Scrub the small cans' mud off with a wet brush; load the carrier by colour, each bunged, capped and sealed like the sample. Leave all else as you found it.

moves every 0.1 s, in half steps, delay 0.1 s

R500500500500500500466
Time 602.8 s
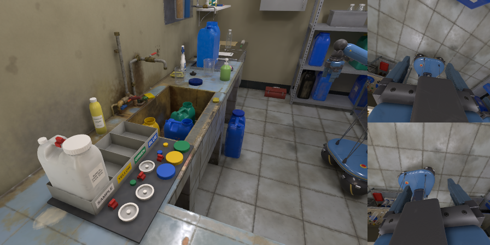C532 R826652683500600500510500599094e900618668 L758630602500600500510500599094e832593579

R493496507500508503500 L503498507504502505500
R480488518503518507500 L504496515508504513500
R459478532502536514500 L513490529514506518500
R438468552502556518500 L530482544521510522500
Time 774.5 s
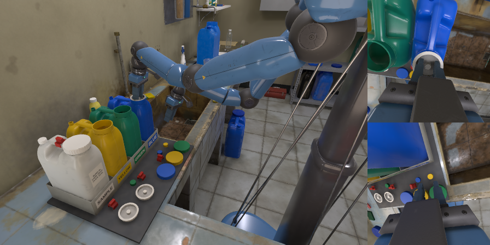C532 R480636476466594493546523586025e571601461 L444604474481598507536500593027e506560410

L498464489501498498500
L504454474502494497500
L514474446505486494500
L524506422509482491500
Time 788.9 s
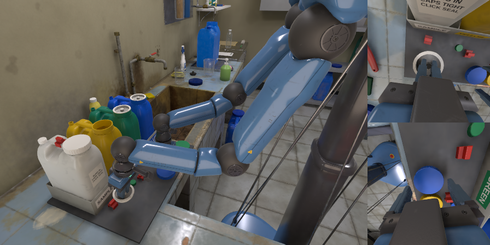C532 R480664419500600499404500527094e548586437 L445646372479597511538498592014e532602356

L469390547509486504500
L469394549511486505500
L468398551511486505500
L467400553509488504500
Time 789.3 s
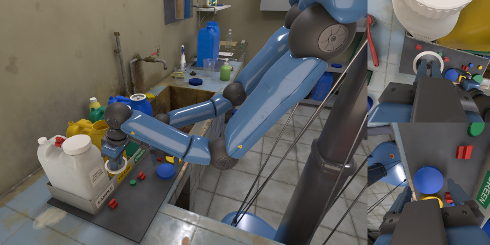C532 R480664419500600499404500527094e548586437 L440621382473595516528492596014e525599359

L464408558508492503500
L458420561505496504500
L454440568497502500500
L449456574490508497500
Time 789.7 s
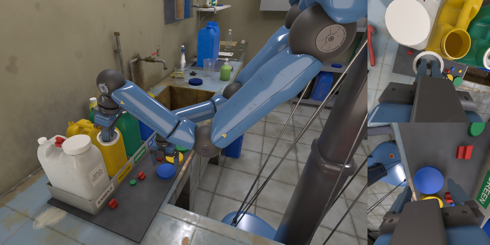C532 R480664419500600500404500527094e548586437 L433601395470593519523488597014e513592364

L448476576486514492500
L450494573481518489500
L461504558483516490500
L473506537489512492500
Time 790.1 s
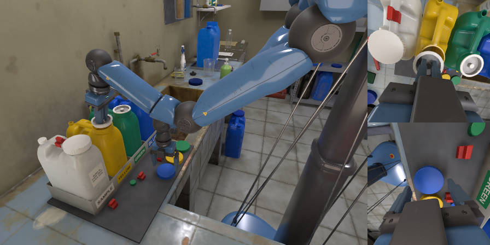C532 R480664419500600500404500527094e548586437 L424596411478597510533498594014e500578375

R497518498 L483506517
L492504504498502499500
hold
L494506498
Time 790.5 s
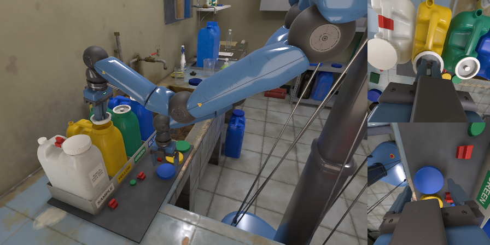C532 R480664419500600500404500527094e548586437 L422596415481598507536500593014e496572379

hold
L492506501
L489506502
R497516498
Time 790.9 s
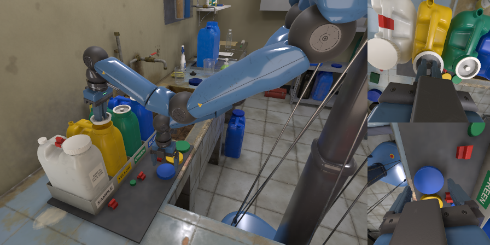C532 R480664419500600499404500527094e548586437 L422596414481598507536500593014e496572379

L492504501
hold
hold
hold
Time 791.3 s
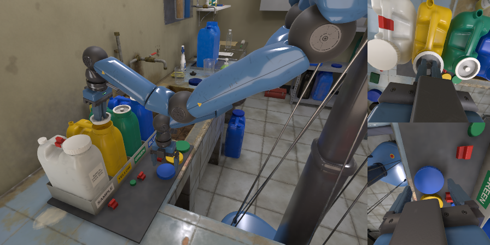C532 R480664419500600500404500527094e548586437 L421596415481598507536500593014e496572380

L494508498
L494514495
L495522494
L495526494
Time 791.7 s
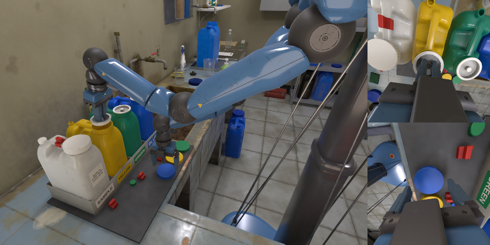C532 R480664419500600499404500527094e548586437 L421598414481598507536500593014e496572379

L494526495
L493528500
L494530501
L494536501
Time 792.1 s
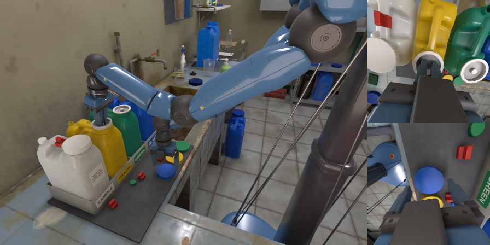C532 R480664419500600500404500527094e548586437 L422602413480598507536500593014e498574378

L492546501
L492552501500500497500
L492550501
R493524500501500496500 L492554501
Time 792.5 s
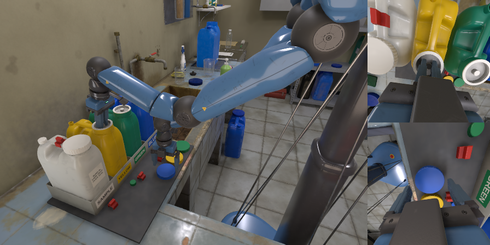C532 R480663419499600499404500527094e548586437 L422604413478597508536500593014e498575378

R492526501
hold
L493544500
L493534500
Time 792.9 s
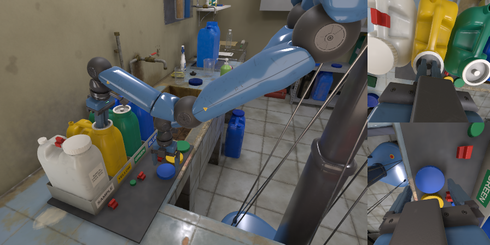C532 R481663419499600499404499527094e548586437 L422604413478597508536500593014e499575378

L492516501
L492498501
L492490501
L494486501
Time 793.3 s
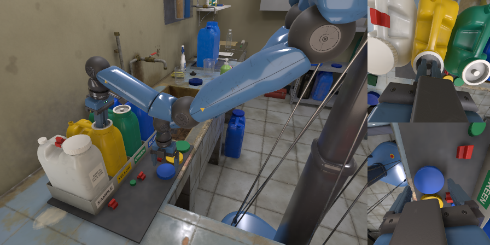C532 R480664419500600499404501527094e548587438 L422603413481598507536500593014e498575378

hold
L497496500
hold
hold
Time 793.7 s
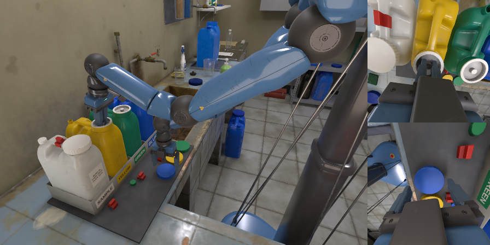C532 R480664419500600499404500527094e548587438 L422601413480598507536500593014e498574378

hold
hold
hold
hold
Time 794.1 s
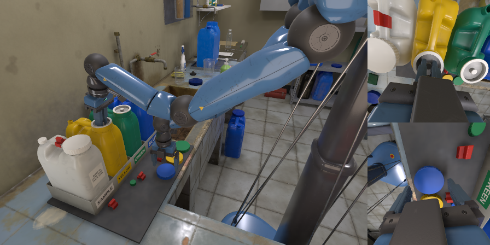C532 R480664419500600499404501527094e548587438 L422602413481598507536500593014e498574378

L494500501
hold
hold
hold
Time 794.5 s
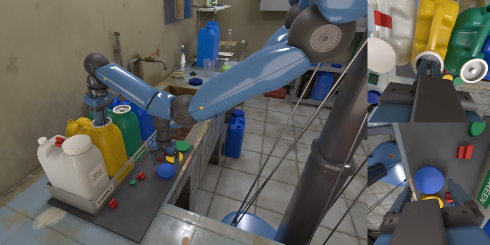C532 R480664419500600499404500527094e548587438 L422601413481598507536500593014e498574378

hold
hold
hold
hold
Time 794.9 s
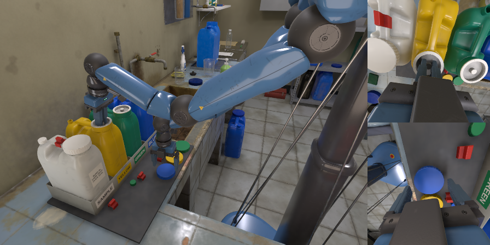C532 R480664419500600499404500527094e548587438 L422601413481598507536500593014e498574378

hold
hold
hold
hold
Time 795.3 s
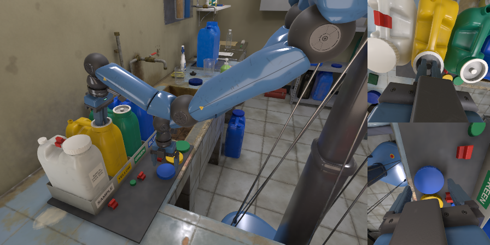C532 R480664419500600499404500527094e548587438 L422601413481598507536500593014e498574378

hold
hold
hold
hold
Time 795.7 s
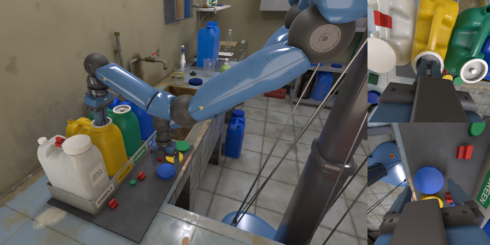C532 R480664419500600499404500527094e548587438 L422601413481598507536500593014e498574378

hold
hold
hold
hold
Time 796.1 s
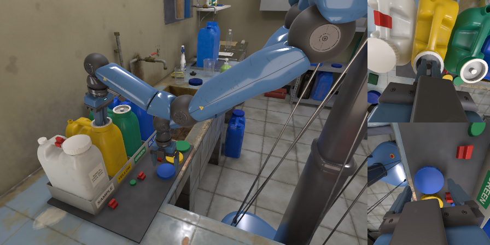C532 R480664419500600499404500527094e548587438 L422601413481598507536500593014e498574378

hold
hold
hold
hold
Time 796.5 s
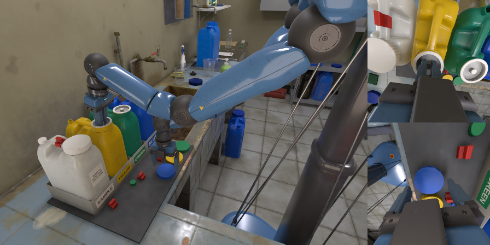C532 R480664419500600499404500527094e548587438 L422601413481598507536500593014e498574378

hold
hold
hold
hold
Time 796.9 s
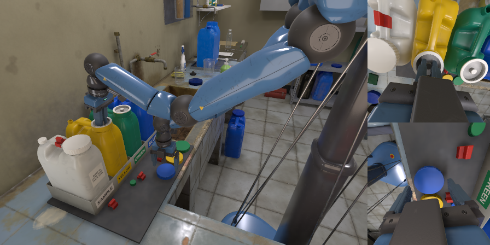C532 R480664419500600499404500527094e548587438 L422601413481598507536500593014e498574378

R498530499502496497500 L494510501
R500546500502492497500 L494516501
R502560501502492494500 L493518500
R508568503502492494500 L493516500500500500513
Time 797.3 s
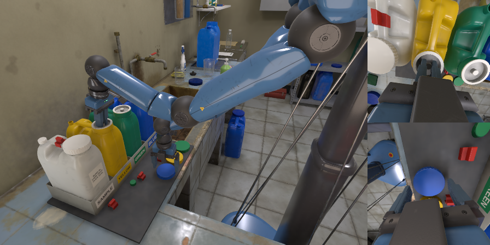C532 R480668419500600500403500523094e548586437 L422603413480598507536500593014e498575378

R509562504
R514554505504498491460
R512544504503500490460
R510538503503500490460
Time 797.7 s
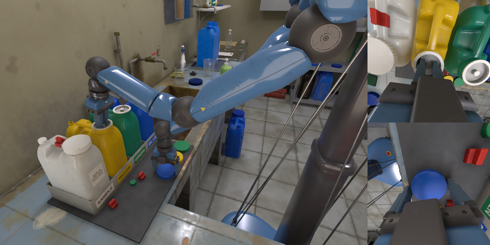C532 R480672419499600500402499520094e545583436 L422604413480598507536500593026e499575378

R512538504
R512538504503500492460
R512538504503500492490
R512538504503500490490
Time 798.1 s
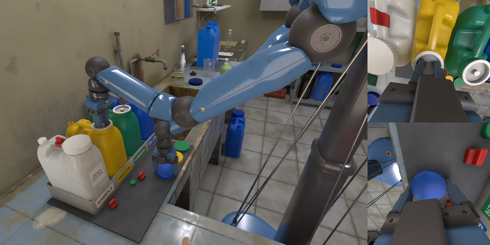C532 R480672419499600500402499520085e545583436 L422604413480598507536500593027e498575378

R510538503503500490490 L493498503
R509536504 L494482501501500498500
R508526503503500492500 L502464497509496501500
R503508502502500494500 L515460489519490504540
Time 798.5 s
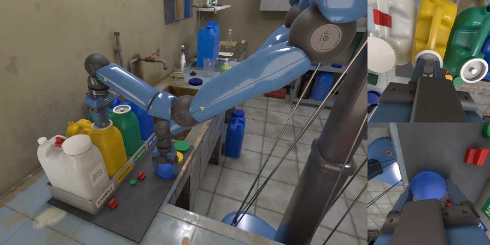C532 R480672419500600500402500520085e544583436 L422600413480598509535499594027e498575378

R487472501500498497500 L541484478532478501540
R472432502499492502500 L561518467542466493540
R476414512502482504500 L571558463544456480540
R472404525504472505500 L574586462540446465540
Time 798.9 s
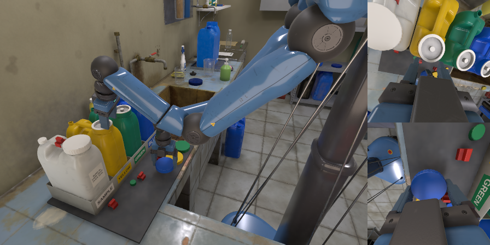C532 R479661421499600500401499516085e548587438 L433599408478593529515474595056e506585370

R467398535505462506500 L566604466534438453531
R463402545504456508500 L551612473529434449500
R458404551506452509500 L541612478523432448500
R456404554507448510500 L535602478516436450500
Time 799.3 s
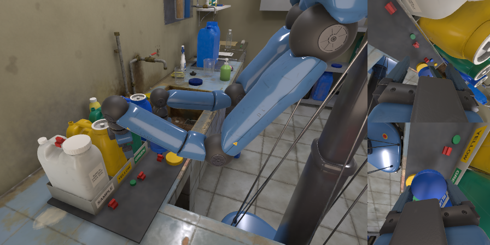C532 R473637429492600501401492486085e550588441 L448620400491589545459456580094e521597360

R456404554511448513500 L524578483511450461500
R456406554511448513500 L514552488508468476500
R454410558512448511500 L502526494504486488500
R452412564512448511500 L497512498501496496500
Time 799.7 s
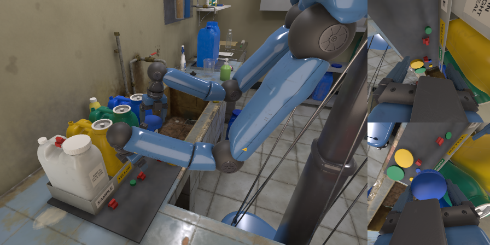C532 R465615442482598503416486448085e546586445 L454634397498586550426465557094e528600357

R450422573513448509500
R447434580514448505500
R448450586511450498500
R454466585507456493500
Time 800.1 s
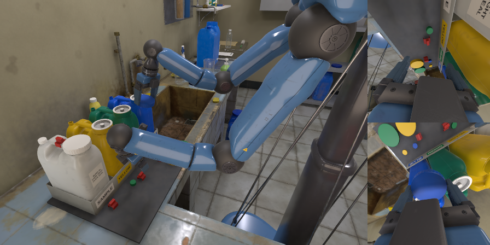C532 R456598458475597504444489418085e538579452 L454634397498586550425465556094e528600357

R464484568505466494500
R473494545504478495500
R482500522502490497500
hold
